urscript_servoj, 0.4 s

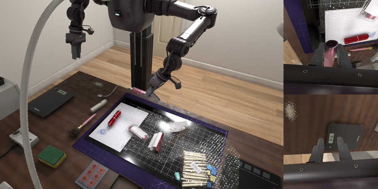R joints 123 13 -119 95 -64 15 -113, 541 -32 250, 27 0 -96, 94 23 26, 28. L joints 83 80 -95 92 -58 21 10, 495 385 128, 24 -44 -87, 96 -2 28, 25. Torso joints 699. Camera 1142 709 716, -68 -38 -63, -50 87 1
servoj([2.1530, 0.2321, -2.0769, 1.6577, -1.1098, 0.2630, -1.9635]) # right
rq_move(191) # right
servoj([1.4458, 1.4039, -1.6515, 1.6019, -1.0141, 0.3659, 0.1710]) # left
rq_move(196) # left
set_torso([0.699])

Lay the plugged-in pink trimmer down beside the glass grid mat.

servoj([2.1546, 0.2342, -2.0755, 1.6622, -1.1106, 0.2621, -1.9613]) # right
servoj([1.4271, 1.1438, -1.8002, 1.1300, -1.1061, 0.5255, -0.0286]) # left
rq_move(255) # left
